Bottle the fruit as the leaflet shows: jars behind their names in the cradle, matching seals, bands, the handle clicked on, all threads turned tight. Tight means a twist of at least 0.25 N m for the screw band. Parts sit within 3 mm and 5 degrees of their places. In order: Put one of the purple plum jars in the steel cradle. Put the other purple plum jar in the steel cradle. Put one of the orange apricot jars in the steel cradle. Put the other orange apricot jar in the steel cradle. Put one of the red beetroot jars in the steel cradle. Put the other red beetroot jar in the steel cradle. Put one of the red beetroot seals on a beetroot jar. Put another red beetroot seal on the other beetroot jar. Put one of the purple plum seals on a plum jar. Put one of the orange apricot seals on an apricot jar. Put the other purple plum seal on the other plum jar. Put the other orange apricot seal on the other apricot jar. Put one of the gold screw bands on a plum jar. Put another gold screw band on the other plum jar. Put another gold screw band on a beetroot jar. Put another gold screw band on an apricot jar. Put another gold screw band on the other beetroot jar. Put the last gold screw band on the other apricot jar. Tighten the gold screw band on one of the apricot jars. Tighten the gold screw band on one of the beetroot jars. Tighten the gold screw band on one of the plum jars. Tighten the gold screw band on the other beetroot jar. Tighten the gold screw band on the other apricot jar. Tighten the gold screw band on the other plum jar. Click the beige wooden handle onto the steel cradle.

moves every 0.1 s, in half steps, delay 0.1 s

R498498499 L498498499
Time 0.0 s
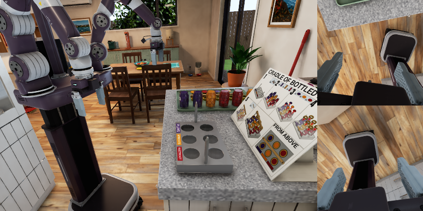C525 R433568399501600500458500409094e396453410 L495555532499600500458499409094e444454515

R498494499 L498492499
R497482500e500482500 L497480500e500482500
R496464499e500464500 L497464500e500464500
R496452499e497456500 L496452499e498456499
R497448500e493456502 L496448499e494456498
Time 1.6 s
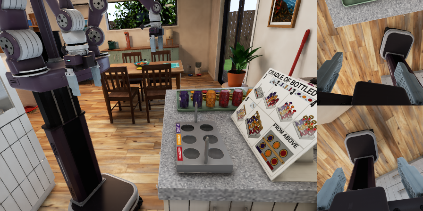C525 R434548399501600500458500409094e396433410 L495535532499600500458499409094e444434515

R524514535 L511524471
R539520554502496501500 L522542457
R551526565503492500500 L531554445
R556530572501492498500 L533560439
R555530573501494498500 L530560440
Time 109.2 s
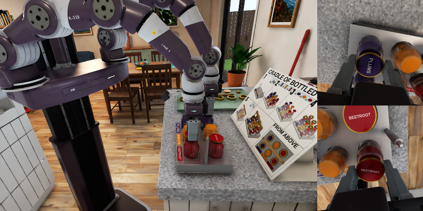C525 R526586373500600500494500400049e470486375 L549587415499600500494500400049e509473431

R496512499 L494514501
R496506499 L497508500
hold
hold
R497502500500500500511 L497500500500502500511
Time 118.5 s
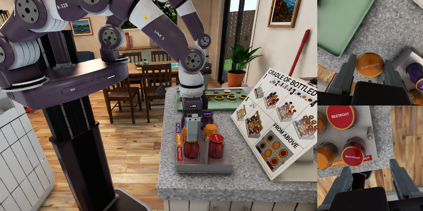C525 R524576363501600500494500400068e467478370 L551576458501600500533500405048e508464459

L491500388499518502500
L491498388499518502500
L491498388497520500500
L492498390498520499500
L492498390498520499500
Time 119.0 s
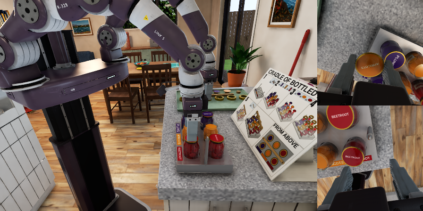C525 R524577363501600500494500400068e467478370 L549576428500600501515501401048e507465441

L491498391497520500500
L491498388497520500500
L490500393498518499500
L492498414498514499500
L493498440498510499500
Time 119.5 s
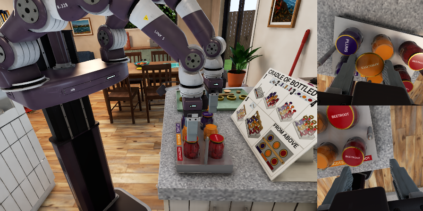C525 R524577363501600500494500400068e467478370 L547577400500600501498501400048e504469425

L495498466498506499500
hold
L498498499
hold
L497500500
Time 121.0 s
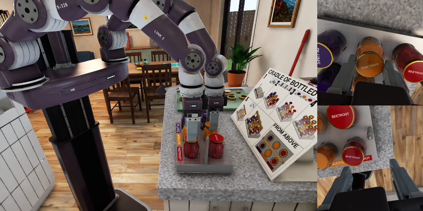C525 R523576363501600500494500400068e467478370 L547590394500600500494500400048e507481419

hold
L498498499501502498511
hold
L497498500500502500500
hold
hold
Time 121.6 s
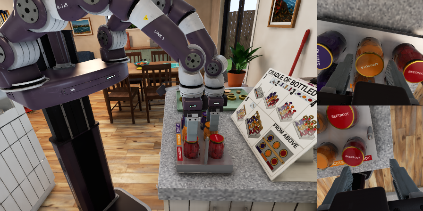C525 R523577363501600500494500400068e467478370 L548591394500600500493500400059e507481418

R496498499 L497494500
R479498494500502500500 L497482500
R458498489499506502500 L496466502500502500503
R434496481500510500500 L492444507500506500500
R413496476500512500500 L489430522500508500500
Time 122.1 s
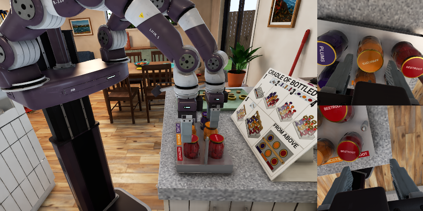C525 R518577362500600500491500400068e465475369 L548586394500600500491500400059e507479419

R407496474500514500500 L482448551500508500500
R407498474499514502500 L475474581500510500500
R409498475499512502500 L470492597500510500500
R407498474500514503500 L470498605502510501500
R407498474500514503500 L468500606502510501500
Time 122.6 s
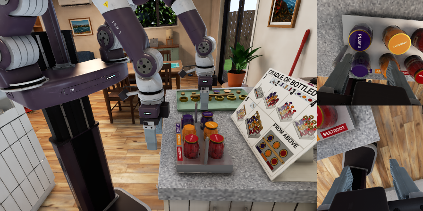C525 R493576354501600500479500402068e455463365 L542577413501600499482499402062e503465430

R407498474500514500500 L468500606503510500500
R407498474500514500500 L468498606503510500500
R412498474499512502500 L467498605502510501500
R428498479499510502500 L467500605502510501500
R449498485500508503500 L470500605503510500500
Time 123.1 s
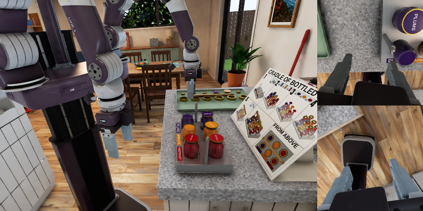C525 R469576347501600500466500406068e444455358 L534577441500600498473499404062e500459446

R474500491 L468500606503510500500
R492500497 L468500606503510500500
L467500608503510502500
R497498500 L467500608503510502500
L467500608503510500500
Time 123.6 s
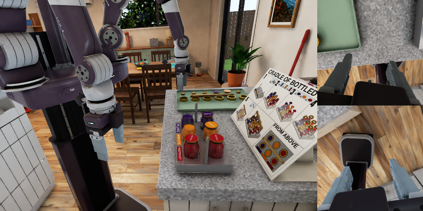C525 R465576346500600500464500407068e442454356 L526577470500600499463499407062e497456464

L466498607503510500500
L466498607504510501500
L467500605504510501500
L468500606502510501500
L467498608502510501500
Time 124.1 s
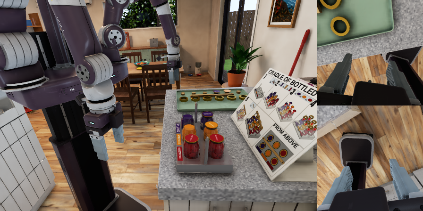C525 R465576346500600500464500407068e442454356 L518577499501600499455499411062e492457482

L466498607504510501500
L467498605504510501500
L466500607502510501500
L467500605502510501500
L467498608503510500500
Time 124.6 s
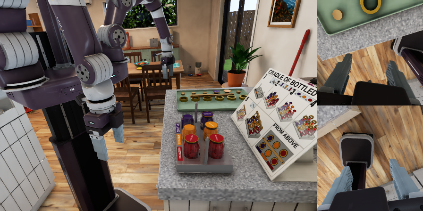C525 R465576346500600500464500407068e442454356 L510577528500600498446499416062e485461498

L467498608503510500500
L467500608503510500500
L469500602503510502500
L475498581503508502500
L480498557503506500500
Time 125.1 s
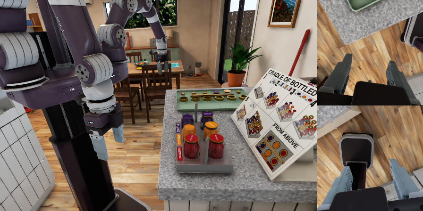C525 R465576346500600500464500407068e442454356 L503577556500600499438499422062e479469513

L489498529
L496498509
hold
hold
hold
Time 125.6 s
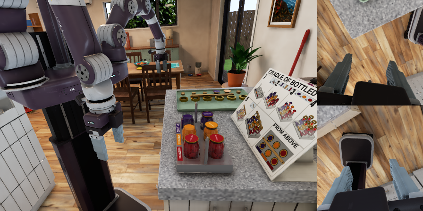C525 R465576346500600500464500407068e442454356 L501577561500600499437500423062e478472516

hold
R498500499
L500498497
hold
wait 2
B499501498
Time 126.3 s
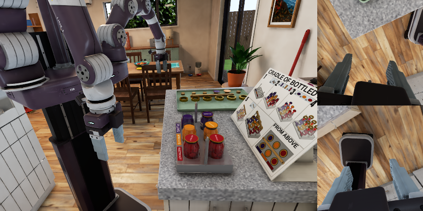C525 R465576346500600500464500407068e442454356 L501577561500600500437500423062e478472516

B495505490
R498500499 B489511480
L498500503 B483518469
R496496505498500499500 B478524459
B473529450
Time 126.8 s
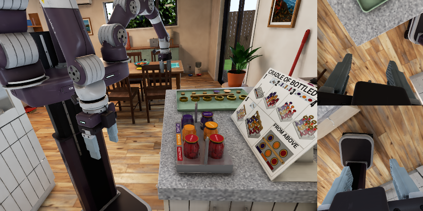C525 R458577349500600500457500410068e437454361 L510577561500600500431500428062e482472519

B469533443
B465538435
B463541430
B461544426
B460546423
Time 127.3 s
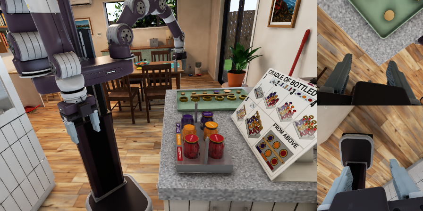C525 R436577367500600500437500423068e419454382 L537577561500600500416500446062e499472525

B460546423
B460546423
B460546423
B463542428
B464540432
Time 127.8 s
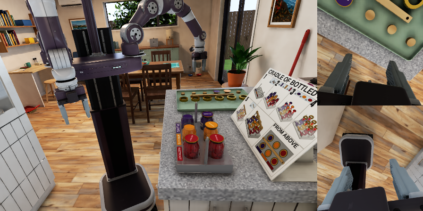C525 R417576396500600500417500444068e405454414 L570577552500600499404500473062e523472528

B468536439
B471532446
B476526455
B481520464
B486515474
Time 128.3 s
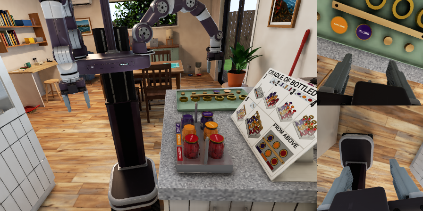C525 R408576419500600499407500463068e400454440 L591577539500600499400500494062e540472525

B491509485
hold
hold
hold
hold
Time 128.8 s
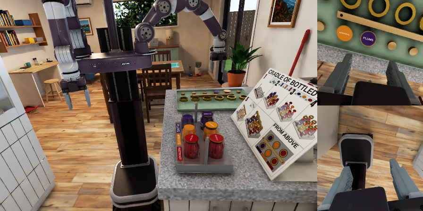C525 R407576422500600500406500466068e400454446 L594577536500600499400500497062e544472524

hold
hold
hold
hold
hold
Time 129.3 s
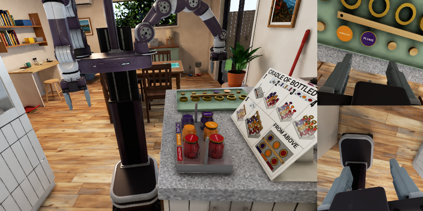C525 R407576422500600500406500466068e400454446 L594577536500600499400500497062e545472524

L498516499
L500540500
L503564500501498498500
L504582498
L502590497500498500500
